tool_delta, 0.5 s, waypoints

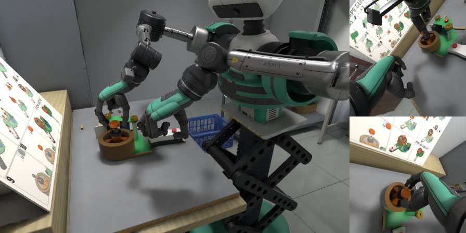R -182 309 607, 0 100 0, -99 0 14, 40, tips 14 19 124, 24 74 125, 6 75 125, -10 41 59, -22 40 54. L -27 286 466, -1 100 -1, 100 1 -3, 26, tips 16 -19 107, 17 -75 107, 7 -44 74, -10 -41 66, -21 -39 59. Base. Camera 440, 0 43 90, 100 1 0

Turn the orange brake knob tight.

R497500501501500376502t501499500i500501500m500501500r500499505l500500504 L500500500500500500501t501500499m500500500l499500499 B500501500
